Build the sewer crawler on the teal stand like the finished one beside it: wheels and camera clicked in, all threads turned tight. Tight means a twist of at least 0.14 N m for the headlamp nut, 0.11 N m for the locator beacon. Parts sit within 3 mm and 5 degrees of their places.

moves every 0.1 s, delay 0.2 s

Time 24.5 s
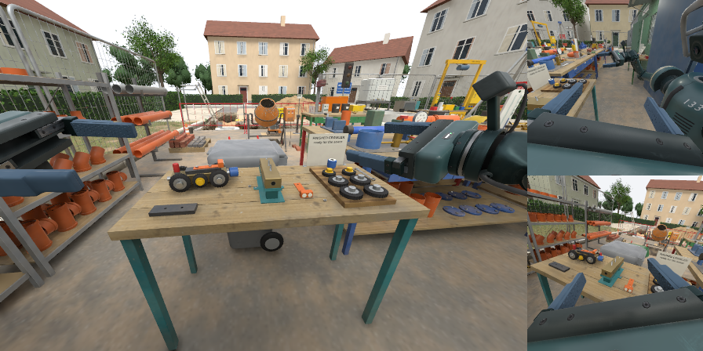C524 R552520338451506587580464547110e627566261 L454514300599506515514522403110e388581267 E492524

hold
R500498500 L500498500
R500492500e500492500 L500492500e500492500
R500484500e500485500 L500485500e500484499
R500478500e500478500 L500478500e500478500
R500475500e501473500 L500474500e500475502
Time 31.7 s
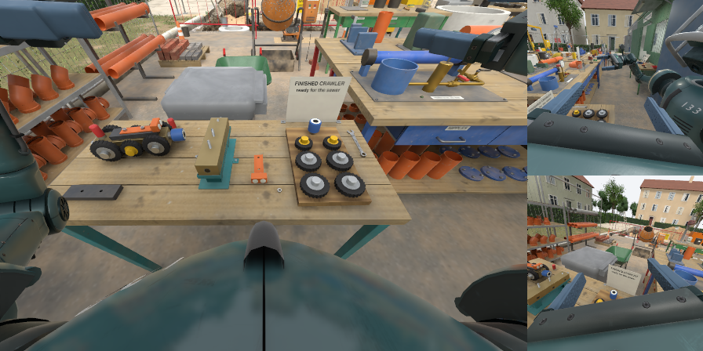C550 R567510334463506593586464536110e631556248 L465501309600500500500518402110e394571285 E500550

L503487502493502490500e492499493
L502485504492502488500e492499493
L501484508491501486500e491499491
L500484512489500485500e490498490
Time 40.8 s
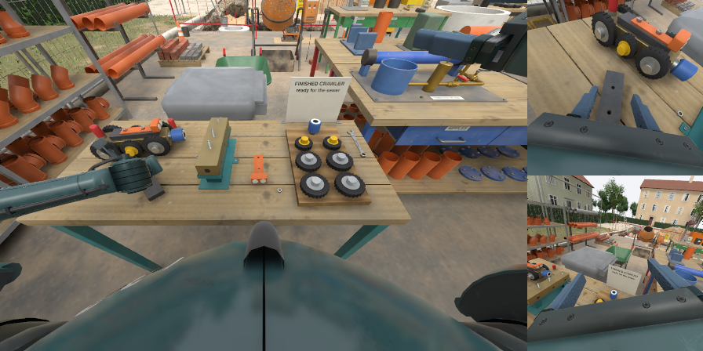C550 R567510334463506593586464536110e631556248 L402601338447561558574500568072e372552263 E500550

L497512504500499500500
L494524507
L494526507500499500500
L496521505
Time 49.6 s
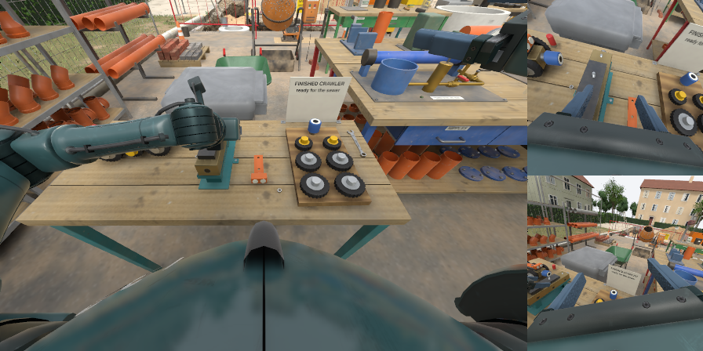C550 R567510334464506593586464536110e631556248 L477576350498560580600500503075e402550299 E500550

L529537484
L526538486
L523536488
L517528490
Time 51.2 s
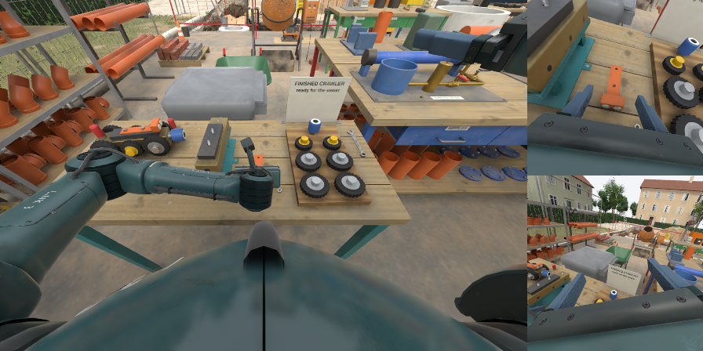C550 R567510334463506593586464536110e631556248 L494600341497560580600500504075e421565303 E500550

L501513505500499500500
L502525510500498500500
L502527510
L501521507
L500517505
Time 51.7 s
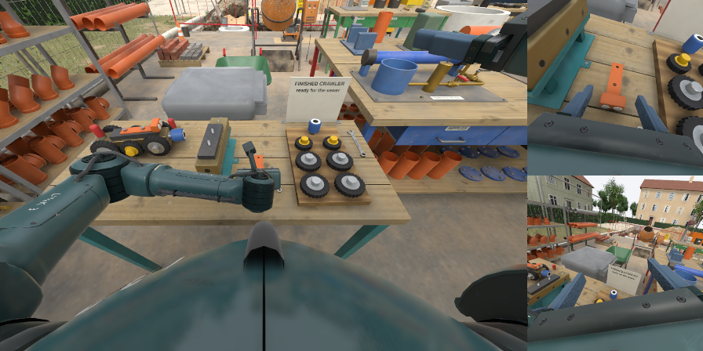C550 R567510334463506593586464536110e631556248 L494606344495560580600500506075e422568303 E500550

L500514504
L500508503
hold
hold
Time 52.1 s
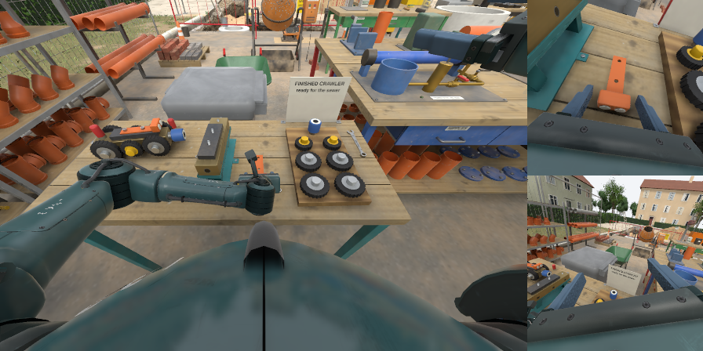C550 R567510334463506593586464536110e631556248 L494614346495560580600500506075e423570302 E500550

L500500500500500500492
hold
L500500500500500500492
L500499500500500500492
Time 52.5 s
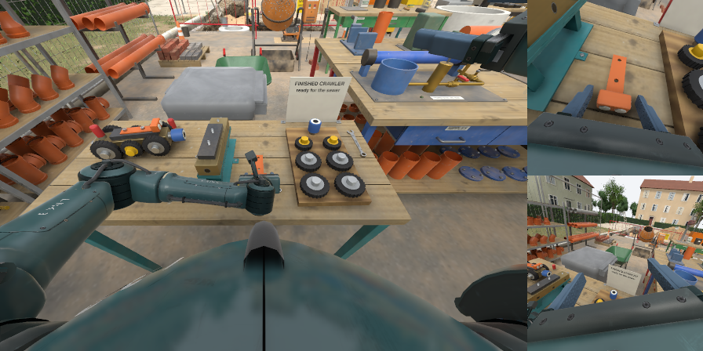C550 R567510334463506593586464536110e631556248 L494614346495560580600500506067e423570302 E500550

hold
L500500500500500500492
hold
L500500500500500500492
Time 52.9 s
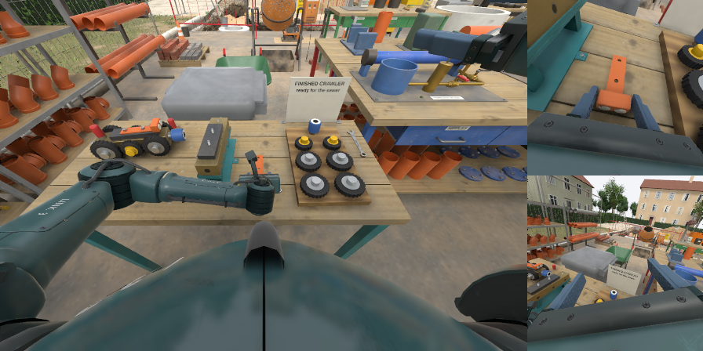C550 R567510334463506593586464536110e631556248 L495613346496560580600500506053e423570302 E500550

hold
L500500500500500500492
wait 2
L500486500
L498470499
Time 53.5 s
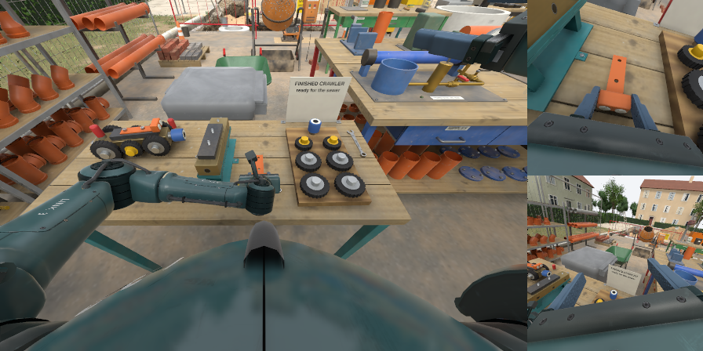C550 R567510334463506593586464536110e631556248 L495613346496560580600500506053e423570302 E500550

L491460497
L482458495
L473459494500501500500
L468463492
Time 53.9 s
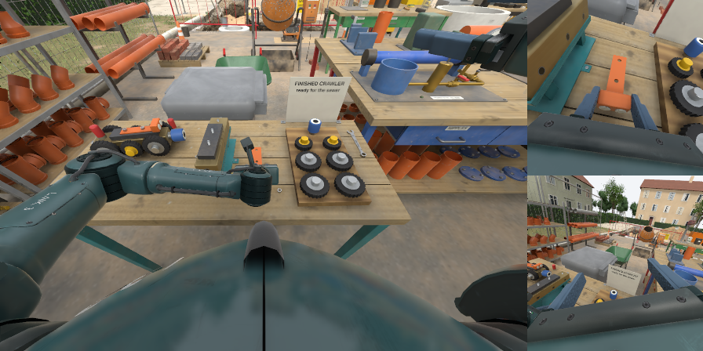C550 R567510334463506593586464536110e631556248 L489596345496560580600500505053e418563303 E500550

L466465491500501500500
L466466490500502500500
L468468491
L472472493
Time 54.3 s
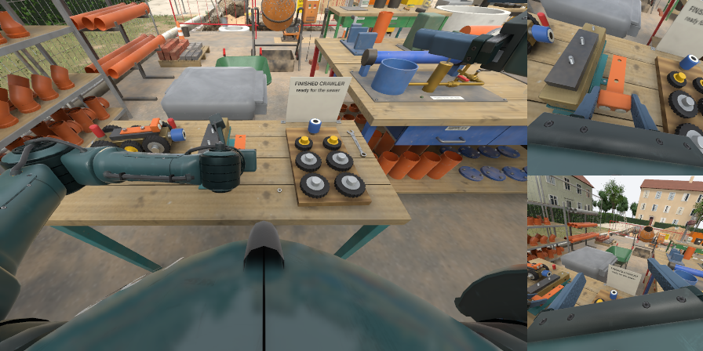C550 R567510334463506593586464536110e631556248 L474581340499560580600500502053e402554298 E500550

L481480495500501500500
L489488497
L495495499
hold
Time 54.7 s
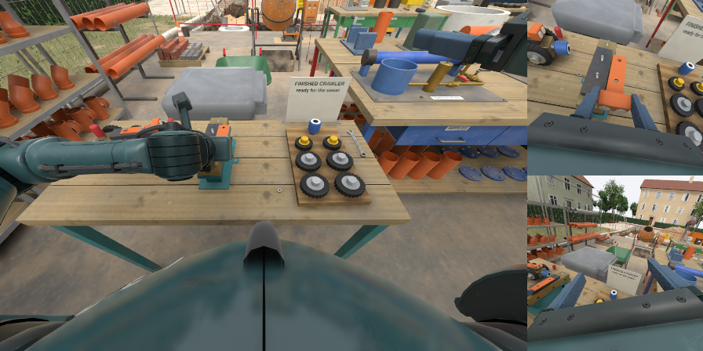C550 R567510334463506593586464536110e631556248 L467573338500560580600500501053e393549293 E500550

L500500500
hold
L498500501
L488501508
L477503514
L476506514501500500500
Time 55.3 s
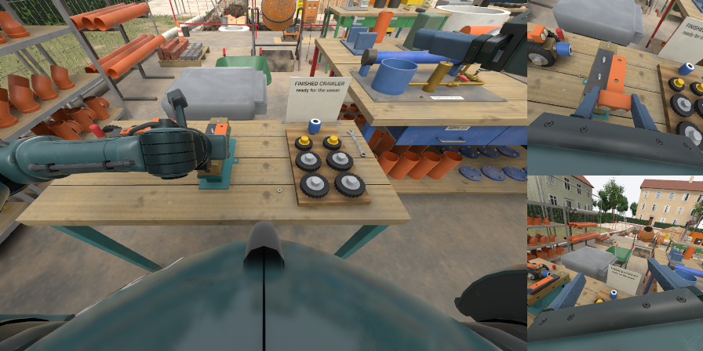C550 R567510334463506593586464536110e631556248 L465573339499560580600500501053e390548291 E500550

L482508511
L491509506
L497509501
hold
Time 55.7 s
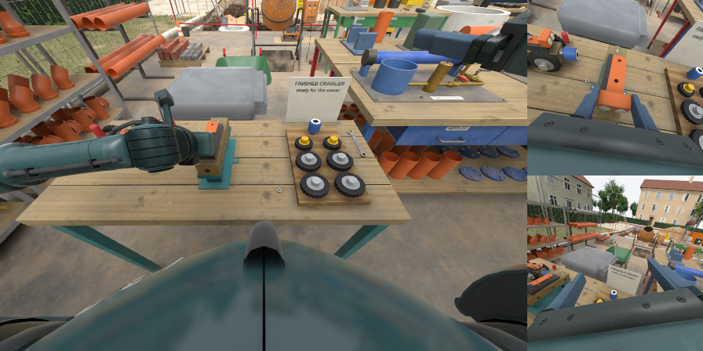C550 R567510334463506593586464536110e631556248 L457576344499559580600500501053e384549284 E500550

L500501500
hold
hold
L500501500
L500503500
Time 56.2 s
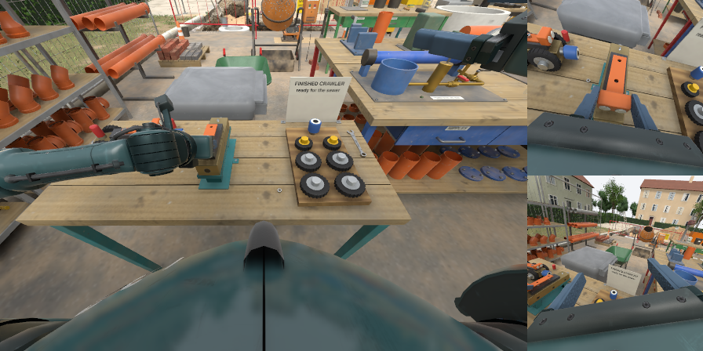C550 R567510334463506593586464536110e631556248 L457578344499559581600500501053e384549284 E500550

L500504500
L500504500
L500505500
L500505500
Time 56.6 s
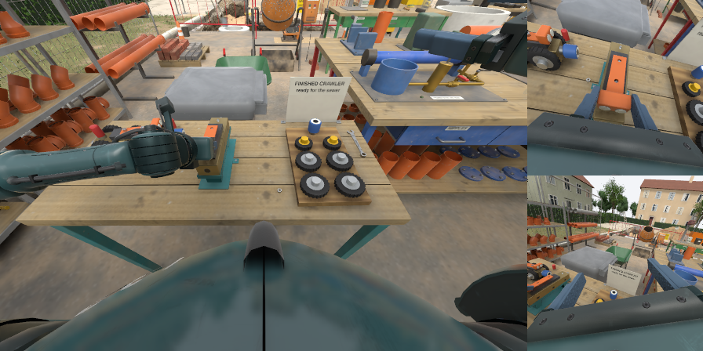C550 R567510334463506593586464536110e631556248 L457580344499559581600500501053e384550284 E500550

L500503500
hold
hold
L500501500
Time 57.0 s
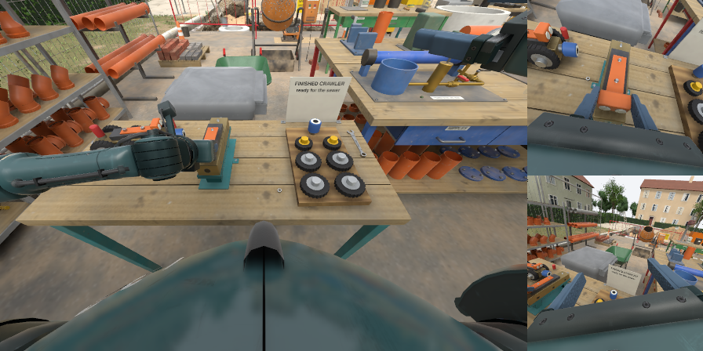C550 R567510334463506593586464536110e631556248 L457581344499559580600500501053e384551283 E500550

L500502499
L500504499
L500505500
hold
hold
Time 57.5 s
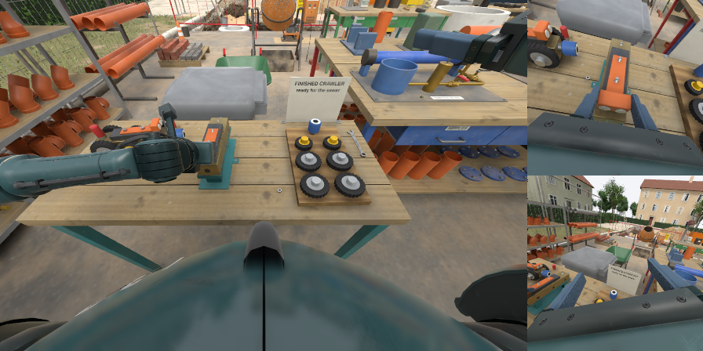C550 R567510334463506593586464536110e631556248 L457582344499559581600500501053e384551283 E500550

hold
L500503500499500500512
hold
hold
hold
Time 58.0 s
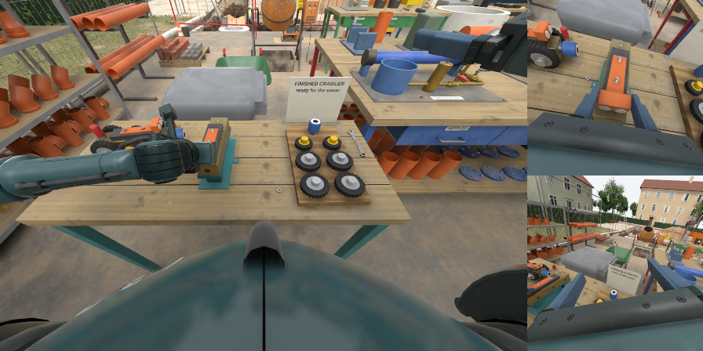C550 R567510334463506593586464536110e631556248 L457583344499559581600500501065e384552283 E500550

L499490499499499499500
L498473497498497499500
L493467502494492496492
L486476513487484492500
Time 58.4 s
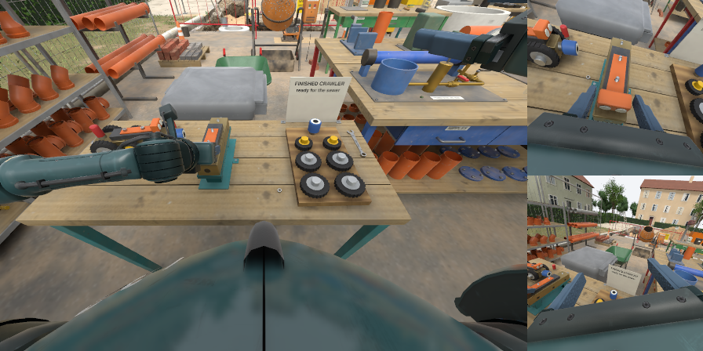C550 R567510334463506593586464536110e631556248 L456577343498560580600499503065e384549284 E500550

L481488522482478489492e510486513
L480495524480476488492e512489514
L480504524480476488492
L481515523481477489492
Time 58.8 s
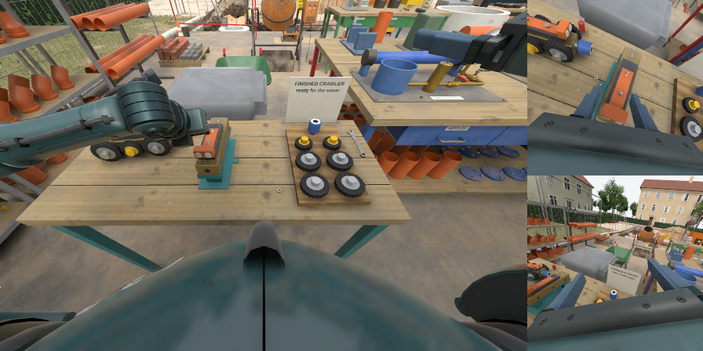C550 R567510334463506593586464536110e631557248 L450571350489576564595490529049e388544289 E500550

L482528523482477489492
L483538522482477489492
L485544521483479489492
L486548520484480490500
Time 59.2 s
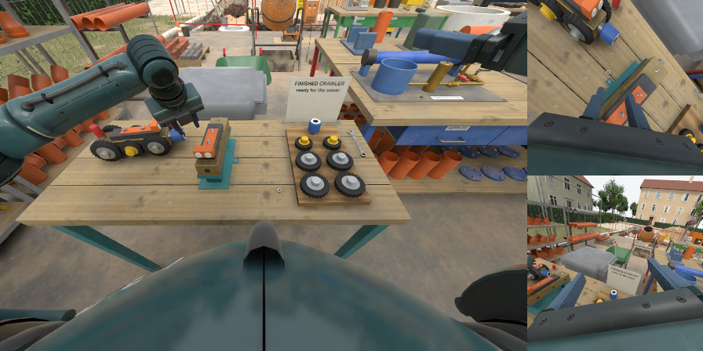C550 R567510334463506593586464536110e631556248 L442579360487593534577487563033e394546295 E500550

L487547518486482492500
L488542516488484493500
L491533512491488494500
L494521508494492496500
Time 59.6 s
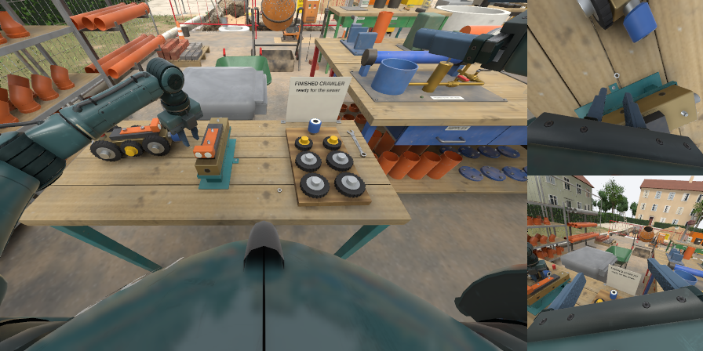C550 R567510334464506593586464536110e631556248 L436601369496600506551497586030e403553299 E500550

L497511505497496498500
hold
hold
hold
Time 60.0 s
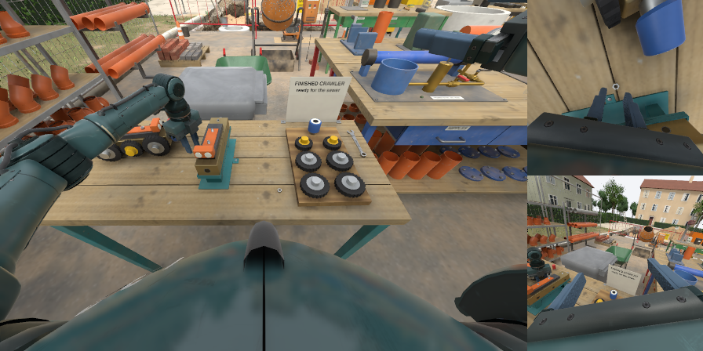C550 R567510334463506593586464536110e631556248 L434607371501600499544500590030e407555301 E500550

L499500500
L500502500
L501511500500502500500
L502519500500505500500
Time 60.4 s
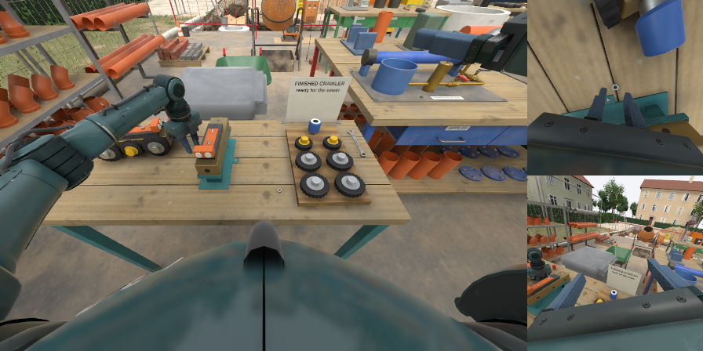C550 R567510334463506593586464536110e631556248 L434607371500600500545500590030e407555301 E500550

L501520500
L500516500
L500514500
L500512500
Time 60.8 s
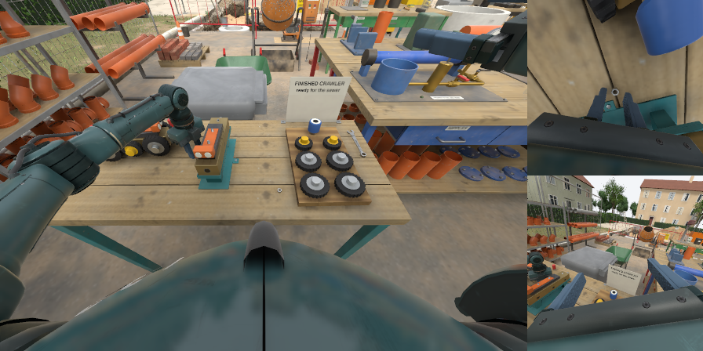C550 R567510334463506593586464536110e631556248 L435615371500600500548500587030e408558301 E500550

L500507500
hold
hold
hold
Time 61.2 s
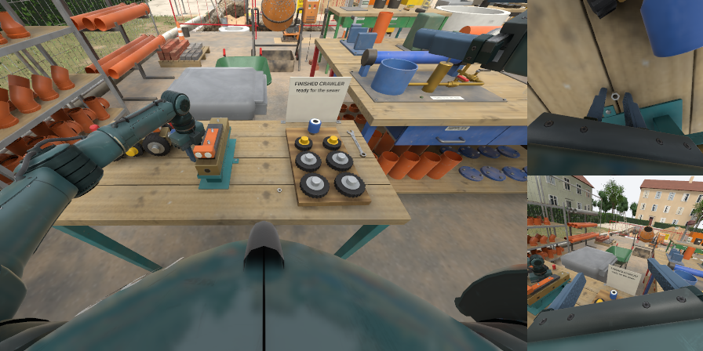C550 R567510334463506593586464536110e631556248 L434618371500600500548500587030e409559301 E500550

L500504500500501500470
hold
hold
hold
hold
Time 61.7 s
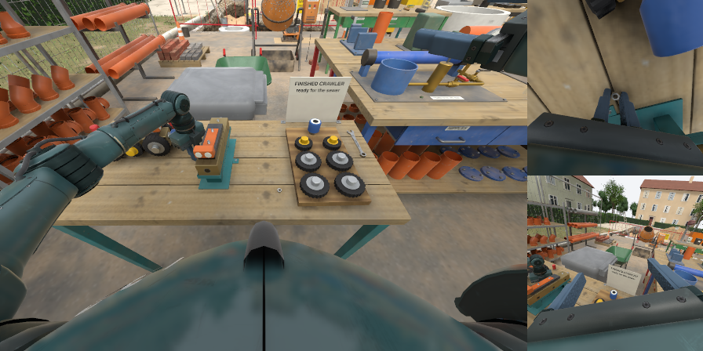C550 R567510334463506593586464536110e631556249 L434618371501600500549500587012e409559301 E500550

hold
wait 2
L500487500
L501470500500497501500e495485502
L502457500500486500500e495480503
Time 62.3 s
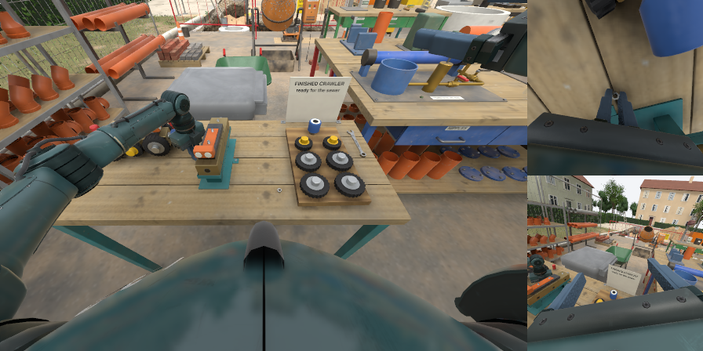C550 R567510334463506593586464536110e631556248 L435616371500600500549500587012e408559301 E500550

L503456498500473500500e496481503
L503463498500461500500
L504472497500453500500
L505477497500450500500
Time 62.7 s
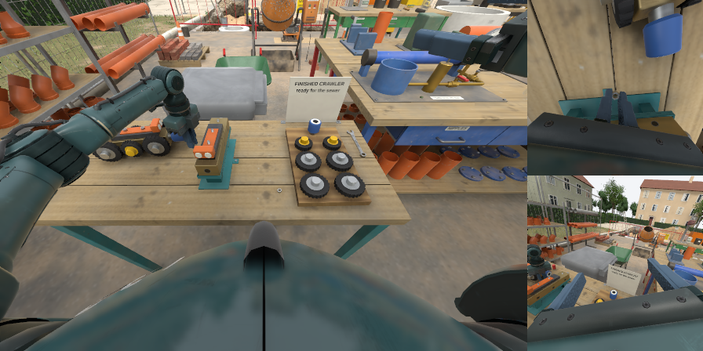C550 R567510334463506593586464536110e631556248 L436598371500600500514500599012e406551302 E500550

L505478497500449500500
L505479497500449500500
L505480496500449500500
L505482497500449500500
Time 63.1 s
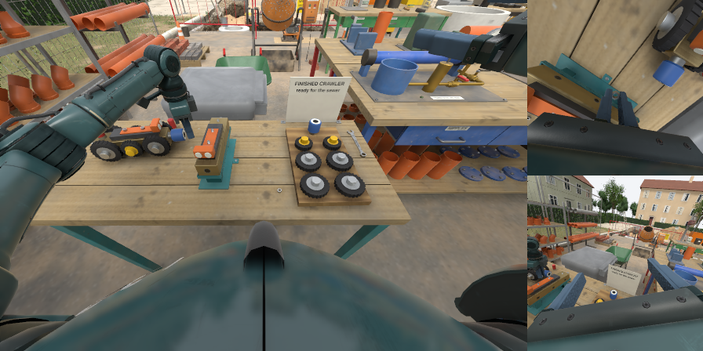C550 R567510334463506593586464536110e631556248 L438588369500600500442500581012e407550302 E500550

L505484497500449500500e502494502
L505487497500449500500e498489500
L505489497500449500500e496486499
L505490497501449499500e497488501
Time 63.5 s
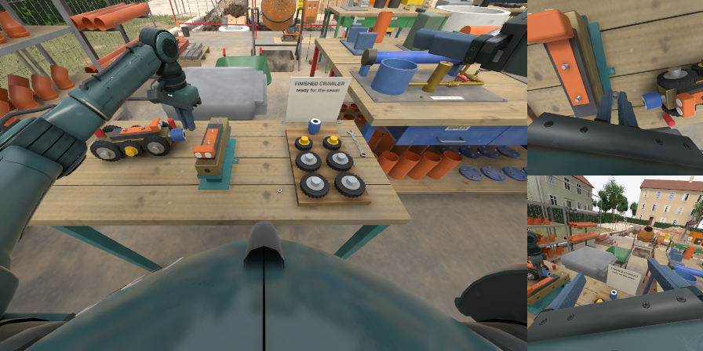C550 R567510334463506593586464536110e631556248 L440581368500600500400500509012e408547303 E500550

L504492497501449499500e496492499
L504495496500449500500e498492500
L505496497500449500500
L506498497500449500500
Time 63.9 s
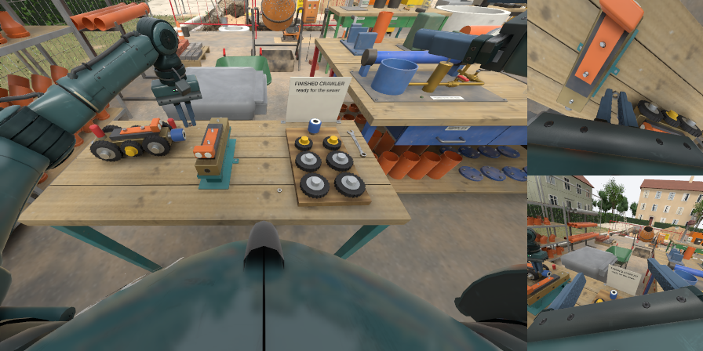C550 R567510334463506593586464536110e631556248 L442578366500600500416500445012e406542303 E500550

L505499497500449500500e499495500
L504500497500449500500e497495498
L504500497501449500500e499499500
L505501497500453500500
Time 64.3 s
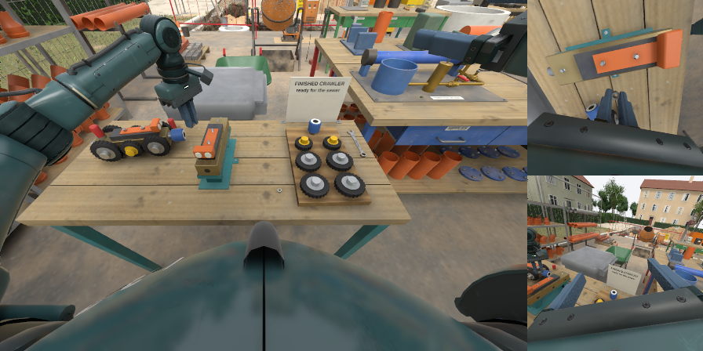C550 R567510334463506593586464536110e631557248 L444577365500600500487500401012e406541303 E500550

L504500497500459500500
L503499498500470500500
L502500499501482500500
L501501500500492500500
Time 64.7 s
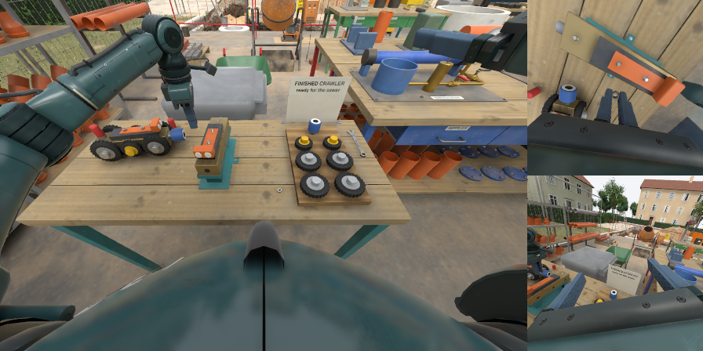C550 R567510334463506593586464536110e631556248 L446577364500600500537500407012e407542303 E500550

hold
L500500500500499500500
hold
hold
